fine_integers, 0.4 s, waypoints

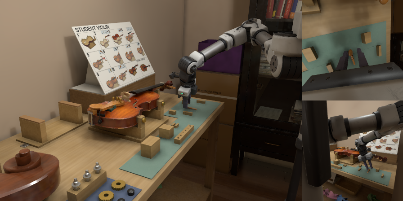R 637 -176 17, 7 -39 -92, -13 -92 38, 28. Base. Camera 362 1058 464, 33 -89 -33, -94 -35 0
63740,-17579,1667,27401,-1633,1357,2763,0,0,0

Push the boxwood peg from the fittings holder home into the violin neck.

73833,-21876,13185,28083,-1956,413,2763,1,-6,-6
